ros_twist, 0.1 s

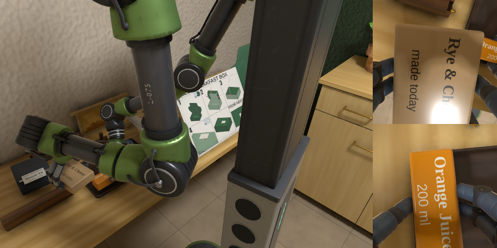R 440 90 58, 9 44 -89, 98 -20 0, 43, tips 0 -29 145, 12 30 146, -12 30 146. L 412 233 192, 20 0 -98, 0 -100 0, 79, tips 0 48 145, 12 -48 147, -12 -48 147. Base. Camera -230 530 794, 47 -68 -56, -82 -57 0

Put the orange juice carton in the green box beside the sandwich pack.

right_twist: {linear: {x: -0.003, y: -0.037, z: 0.138}, angular: {x: -0.01, y: 0.00, z: -0.27}}
right_gripper: {position: 0.028}
right_thumb: {thumb_x: 0.000, thumb_y: 0.000, thumb_z: 0.000}
right_index: {index_x: 0.000, index_y: 0.000, index_z: 0.000}
right_middle: {middle_x: 0.000, middle_y: 0.000, middle_z: 0.000}
left_twist: {linear: {x: 0.000, y: 0.000, z: 0.000}, angular: {x: 0.00, y: 0.00, z: 0.00}}
left_gripper: {position: 0.064}
left_thumb: {thumb_x: 0.000, thumb_y: 0.000, thumb_z: 0.000}
left_index: {index_x: 0.000, index_y: 0.000, index_z: 0.000}
left_middle: {middle_x: 0.000, middle_y: 0.000, middle_z: 0.000}
cmd_vel: {linear: {x: 0.000, y: 0.000}, angular: {z: 0.00}}
